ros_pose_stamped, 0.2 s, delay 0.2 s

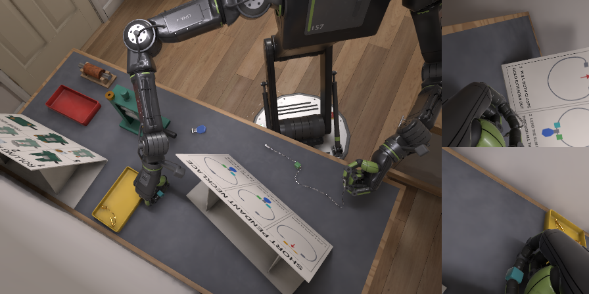R 434 -586 853, -3 10 -99, 70 -70 -9, 4, tips 19 32 107, 19 58 108, 7 45 63, -10 43 56, -22 42 51. L 503 -55 972, -5 -100 0, -80 4 60, 0, tips 17 -39 106, 19 -51 108, 7 -45 63, -10 -42 56, -22 -42 51. Base. Camera 778 -302 1871, -43 -7 -90, 10 99 -12
right_pose: {position: {x: 0.4340, y: -0.5857, z: 0.8529}, orientation: {x: -0.923, y: -0.381, z: -0.003, w: 0.051}}
right_gripper: {position: 0.0042}
right_thumb: {thumb_x: 0.0192, thumb_y: 0.0322, thumb_z: 0.1072}
right_index: {index_x: 0.0192, index_y: 0.0576, index_z: 0.1076}
right_middle: {middle_x: 0.0065, middle_y: 0.0452, middle_z: 0.0626}
right_ring: {ring_x: -0.0099, ring_y: 0.0431, ring_z: 0.0561}
right_little: {little_x: -0.0219, little_y: 0.0423, little_z: 0.0508}
left_pose: {position: {x: 0.5031, y: -0.0549, z: 0.9718}, orientation: {x: 0.626, y: -0.332, z: 0.298, w: 0.640}}
left_gripper: {position: 0.0000}
left_thumb: {thumb_x: 0.0172, thumb_y: -0.0386, thumb_z: 0.1057}
left_index: {index_x: 0.0192, index_y: -0.0511, index_z: 0.1080}
left_middle: {middle_x: 0.0067, middle_y: -0.0451, middle_z: 0.0626}
left_ring: {ring_x: -0.0105, ring_y: -0.0422, ring_z: 0.0562}
left_little: {little_x: -0.0219, little_y: -0.0415, little_z: 0.0511}
base: {forward: 0.0000, left: 0.0000, turn_left: 0.000}

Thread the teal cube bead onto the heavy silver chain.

right_pose: {position: {x: 0.4470, y: -0.5690, z: 0.8513}, orientation: {x: -0.900, y: -0.433, z: -0.010, w: 0.055}}
right_gripper: {position: 0.0000}
right_thumb: {thumb_x: 0.0194, thumb_y: 0.0371, thumb_z: 0.1052}
right_index: {index_x: 0.0202, index_y: 0.0505, index_z: 0.1033}
right_middle: {middle_x: 0.0066, middle_y: 0.0444, middle_z: 0.0631}
right_ring: {ring_x: -0.0101, ring_y: 0.0425, ring_z: 0.0559}
right_little: {little_x: -0.0214, little_y: 0.0419, little_z: 0.0511}
left_pose: {position: {x: 0.5031, y: -0.0547, z: 0.9718}, orientation: {x: 0.626, y: -0.332, z: 0.298, w: 0.639}}
left_thumb: {thumb_x: 0.0206, thumb_y: -0.0580, thumb_z: 0.0930}
left_index: {index_x: 0.0242, index_y: -0.0322, index_z: 0.0928}
left_middle: {middle_x: 0.0067, middle_y: -0.0451, middle_z: 0.0625}
left_ring: {ring_x: -0.0107, ring_y: -0.0424, ring_z: 0.0559}
left_little: {little_x: -0.0214, little_y: -0.0411, little_z: 0.0514}
